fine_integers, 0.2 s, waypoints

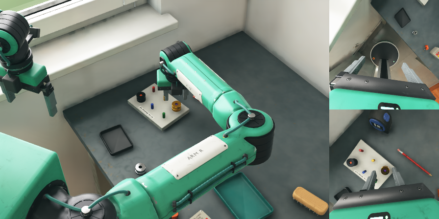R 717 -141 76, 22 11 -97, 44 -90 0, 47. L 340 72 319, 0 0 -100, 0 -100 0, 110. Camera -228 -544 1109, 62 29 -73, 40 -91 -2
71743,-14063,7607,-29866,-6840,-3749,4695,34006,7203,31923,-31407,-2,26,11000

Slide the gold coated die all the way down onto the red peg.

71805,-14007,7500,-29866,-6845,-3746,4695,33987,7192,31928,-31409,-3,9,11000
